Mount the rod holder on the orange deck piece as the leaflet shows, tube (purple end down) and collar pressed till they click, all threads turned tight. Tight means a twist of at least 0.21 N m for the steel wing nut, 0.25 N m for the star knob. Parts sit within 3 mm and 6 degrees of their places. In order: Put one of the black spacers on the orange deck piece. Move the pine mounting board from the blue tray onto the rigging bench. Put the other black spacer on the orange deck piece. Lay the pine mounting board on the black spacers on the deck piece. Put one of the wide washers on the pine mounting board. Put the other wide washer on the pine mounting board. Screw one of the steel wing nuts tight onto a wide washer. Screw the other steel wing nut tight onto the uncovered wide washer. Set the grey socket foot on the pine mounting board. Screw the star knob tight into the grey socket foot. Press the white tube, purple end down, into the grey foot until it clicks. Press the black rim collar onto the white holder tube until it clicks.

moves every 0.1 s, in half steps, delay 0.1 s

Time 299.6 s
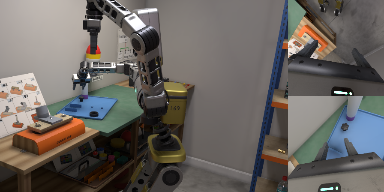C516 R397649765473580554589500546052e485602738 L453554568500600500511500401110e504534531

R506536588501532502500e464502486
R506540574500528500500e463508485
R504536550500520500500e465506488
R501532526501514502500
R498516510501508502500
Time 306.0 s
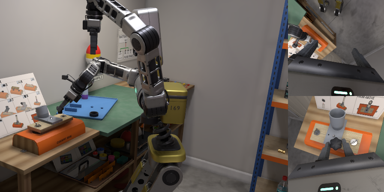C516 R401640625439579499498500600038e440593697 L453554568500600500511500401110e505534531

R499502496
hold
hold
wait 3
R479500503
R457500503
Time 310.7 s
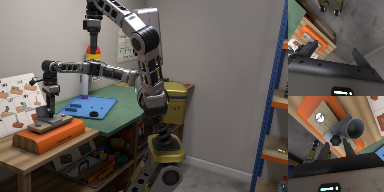C516 R392640625501600499434501575043e435595682 L453554568500600500511500401110e505534531

R500500500500398500500
R500500500500398500500
R500500500500398500500
R500510500500422500500
R500524500500464500500
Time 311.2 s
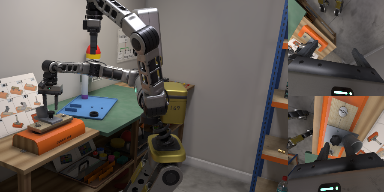C516 R392640625501600500402500480043e435596681 L453554568500600500511500401110e505534531

R500526500
R500512500500500500500
R500502500500500500460
R500500500500500500460
R500500500500500500460
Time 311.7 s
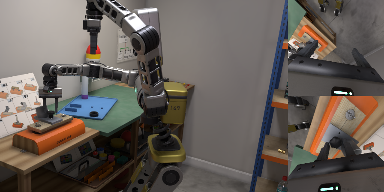C516 R392644625501600500404500471043e435597682 L453554568500600500511500401110e505534531

hold
R497500500498500501461
hold
R497500500500528500500
R497500500500574500500
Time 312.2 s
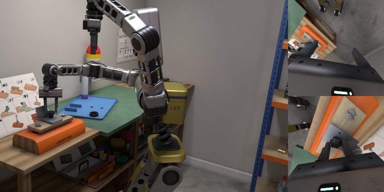C516 R392644625501600500402501479038e435597682 L454554568500600500511500401110e505534531

R497500500501606502500
R497500500501618502500
R497500500500620500500
R497500500500620500500
R497500500500620500500
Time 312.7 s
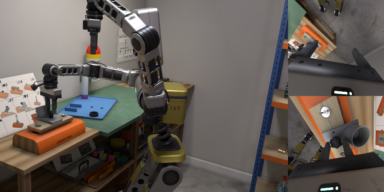C516 R392644625501600499434501576038e435597682 L454554568500600500511500401110e505534531

R496500501502620499500e500488497
R496500501502618499500
R496500501501618502500
R496500501501620502500
R496500501503620500500
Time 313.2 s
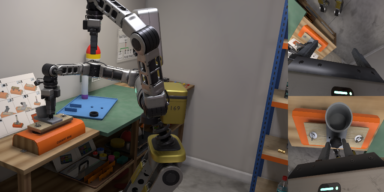C516 R392644624501600499529501596038e435596682 L453554568500600500511500401110e504534531

R497500503503620500500
R497500503503620500500
R497500503503592500500
R497500503502544499500
R497500503502514499500
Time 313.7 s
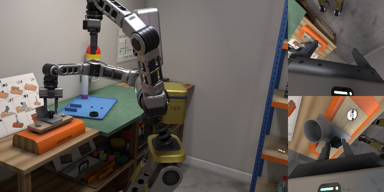C516 R392644624500600499595500531038e435595683 L453554568500600500511500401110e504534531

hold
hold
R500500500500500500500 Le508496506
hold
hold
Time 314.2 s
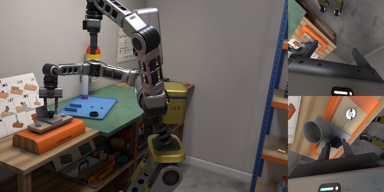C516 R392644624500600499596500529038e435595683 L453554568500600500511500401110e505534532

hold
R500500500500500500510
R500500500500500500506
hold
hold
R498494501502482499500
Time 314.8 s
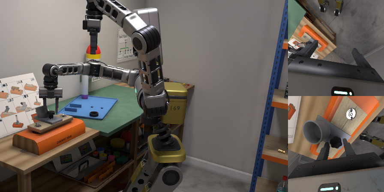C516 R392644624500600499596500529044e435595683 L453554568500600500511500401110e505534532

R498480501502436499500
R498472501500398500500
R500484500498388501500
R500496500500388500500
R500500500500388500500
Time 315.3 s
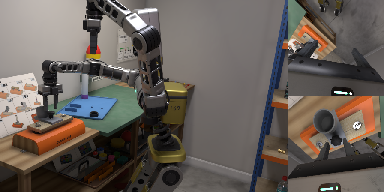C516 R392640625500600499559500581044e435594682 L453554568500600500511500401110e505534532

R500500500498388501500
R500502500498390501500
R498500501500390500500
R500500500500388500500
R500500500498388501500
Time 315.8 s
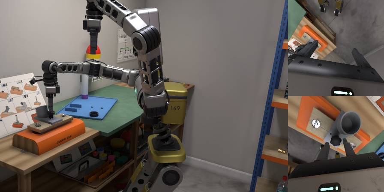C516 R391640625501600500448501586044e435595681 L453554568500600500511500401110e505534532

R500500500498390501500
R500500500500390500500
R500500500500388500500
R500500500500388500500
R500500500500390500500
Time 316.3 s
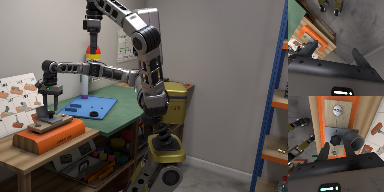C516 R392640625501600500400501496044e435596681 L453554568500600500511500401110e505534532

R500500500500390500500
R500500500498388501500
R500500500497388500500
R500500500500390500500
R500506500500388500500
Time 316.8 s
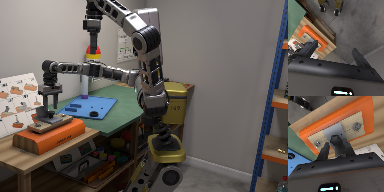C516 R392640625501600499454500411044e435596681 L453554568500600500511500401110e505534532

R500520500500384500500
R500526500500402500500
R500518500500448500500
hold
hold
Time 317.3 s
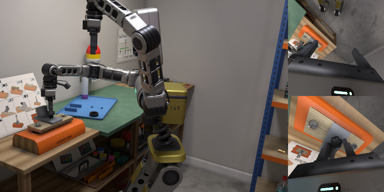C516 R392644625501600500530500405044e434599682 L453554568500600500511500401110e505534532

R500498500500500500460
R500498500500500500460
R500498503500500500490
R500498503500500500490
R500498503500504500490
R500498503500540500500
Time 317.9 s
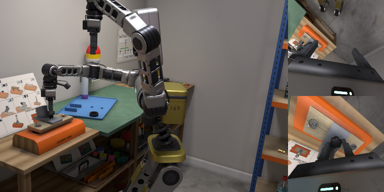C516 R392644624501600500530499405038e434599682 L453554568500600500511500401110e505534532

R500498503500584500500
R500498503502608499500
R500500500502614499500
R500498500502614499500
R500498500503612500500
